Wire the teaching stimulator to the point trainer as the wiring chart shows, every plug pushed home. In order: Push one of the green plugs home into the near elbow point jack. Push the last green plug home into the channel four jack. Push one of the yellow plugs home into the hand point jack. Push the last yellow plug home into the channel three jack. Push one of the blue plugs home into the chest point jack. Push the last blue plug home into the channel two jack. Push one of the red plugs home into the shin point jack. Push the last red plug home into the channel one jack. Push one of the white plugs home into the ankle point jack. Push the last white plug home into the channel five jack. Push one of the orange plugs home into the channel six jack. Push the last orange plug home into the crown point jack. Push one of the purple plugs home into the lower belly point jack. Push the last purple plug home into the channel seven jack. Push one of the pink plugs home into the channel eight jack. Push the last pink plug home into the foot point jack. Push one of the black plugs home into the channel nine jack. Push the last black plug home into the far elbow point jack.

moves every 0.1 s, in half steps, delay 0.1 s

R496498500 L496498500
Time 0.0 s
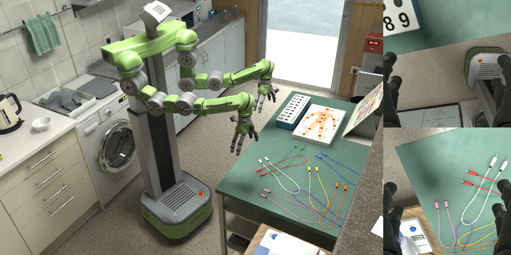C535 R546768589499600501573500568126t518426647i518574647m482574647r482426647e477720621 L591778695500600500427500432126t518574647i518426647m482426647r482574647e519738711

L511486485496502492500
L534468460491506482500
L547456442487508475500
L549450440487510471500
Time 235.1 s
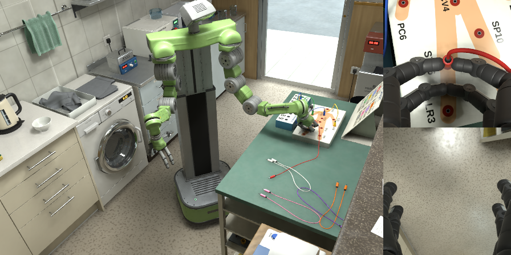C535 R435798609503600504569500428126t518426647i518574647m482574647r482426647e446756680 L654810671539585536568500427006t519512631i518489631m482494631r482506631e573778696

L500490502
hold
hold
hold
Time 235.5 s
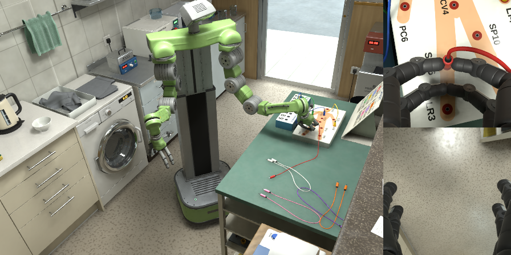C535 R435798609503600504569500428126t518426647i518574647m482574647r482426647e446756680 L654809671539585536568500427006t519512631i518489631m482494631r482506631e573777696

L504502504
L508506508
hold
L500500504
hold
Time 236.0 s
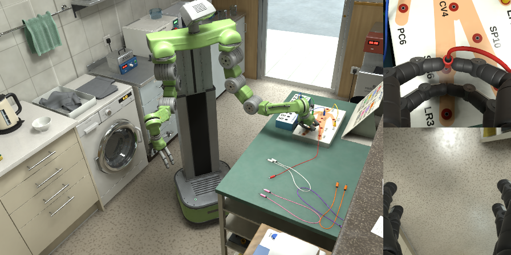C535 R435798609503600504569500428126t518426647i518574647m482574647r482426647e446756680 L655810672539585536568500427006t519512631i518489631m482494631r482506631e574778696

hold
L498502502
L498504502
L498508502
L498512500
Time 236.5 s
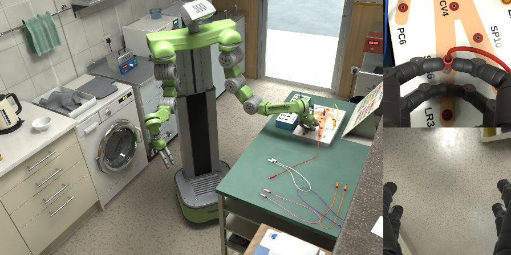C535 R435798609503600504569500428126t518426647i518574647m482574647r482426647e446756680 L655810672539585536568500427006t519512631i518489631m482494631r482506631e573778697

L496510500498500502500
L494504498496500504500
L492500498494500504500
L492500498494500504500
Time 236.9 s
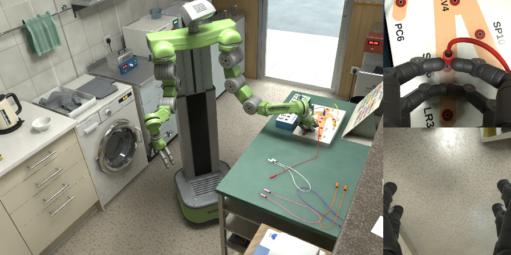C535 R434798609503600504569500428126t518426647i518574647m482574647r482426647e446756680 L654812671537586535568500427006t519511631i518489631m482494631r482506631e573778697

hold
L498500500500500502500
hold
hold
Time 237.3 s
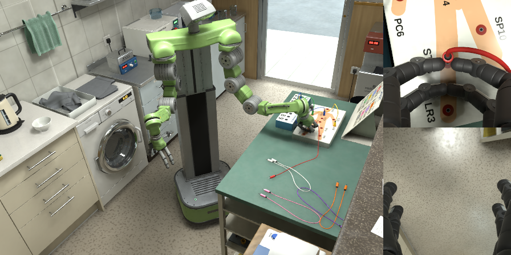C535 R434798609503600504569500428126t518426647i518574647m482574647r482426647e446756680 L653812671536587533568500427006t519511631i518489631m482494631r482506631e573778697

hold
L500492502
L500486502
L500488502
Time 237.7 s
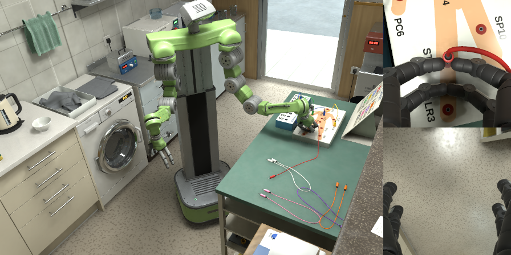C535 R435798609503600504569500428126t518426647i518574647m482574647r482426647e446756680 L653811671536587533568500427006t519511631i518490631m482494631r482506631e574777697

hold
L498498502
hold
L498496502t500496498i500506497m500505498r500495498
L498486502t500494497i500508496m500507496r500493496
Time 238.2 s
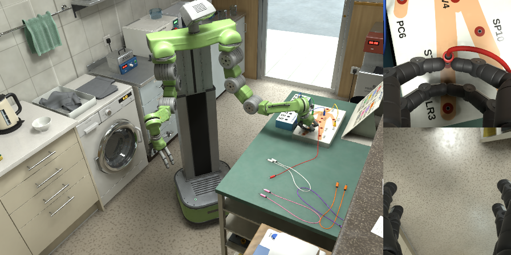C535 R435798609503600504569500428126t518426647i518574647m482574647r482426647e446756680 L653810671536587533568500427006t519511631i518490631m482494631r482506631e574777697

L500476502
L500472502i500509495r500493496
L498472502m500507496
L498482502
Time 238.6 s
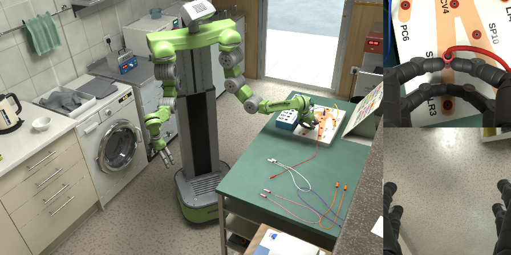C535 R435798609503600504569500428126t518426647i518574647m482574647r482426647e446756680 L653806671536587533568500427006t519511631i518489631m482494631r482506630e575776696

hold
hold
hold
L494494492486496501500
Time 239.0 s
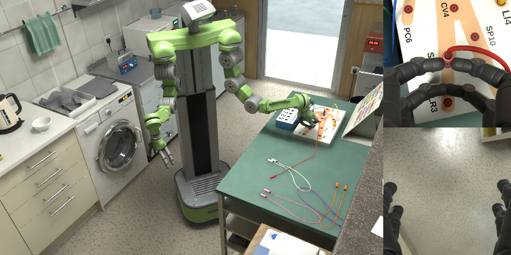C535 R435798609503600504569500428126t518426647i518574647m482574647r482426647e446756680 L653804671536587533568500427006t519511631i518489631m482494631r482506630e575775696

L489490479470490501500
L482492465466486502500t500493496i500510494m500508495r500492495
L476494451466486504500t500494496i500509495m500508496r500493496
L469496436466486506500
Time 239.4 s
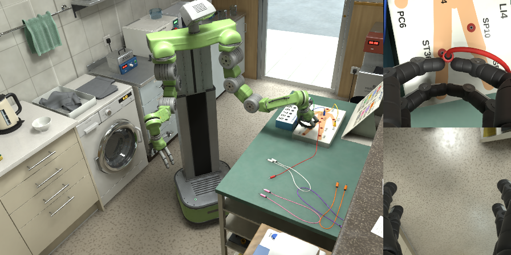C535 R435798609503600504569500428126t518426647i518574647m482574647r482426647e446756680 L650803664533593517574487434006t519511631i518489631m482494630r482506630e574775697

L462496424468486506500t500493496i500511494m500509495r500491495
L456498416468488506500t499492495i500513493m500510494r500490494
L454502414470488508500t499491494i500514492m500512492r500488493
L454504412472488509500t500490493i500516490m500513491r500487492
